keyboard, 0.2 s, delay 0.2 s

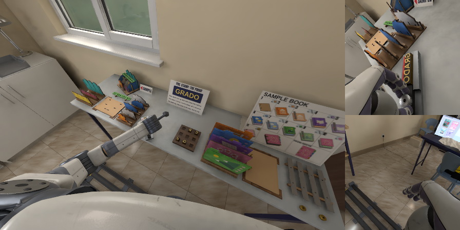R 656 471 -285, 38 92 -5, -15 0 -99, 96, tips 15 -12 123, 21 106 124, 4 106 125, -13 107 122, -28 104 102. L -155 624 388, 0 100 0, 70 0 -71, 21, tips 15 -28 124, 24 -63 125, 6 -64 125, -10 -41 66, -21 -39 60. Base. Head 10 50. Camera 1426, 0 77 64, 100 0 0

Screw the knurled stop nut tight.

L> e21 x17 ring 0 0 -3 little 1 0 -2
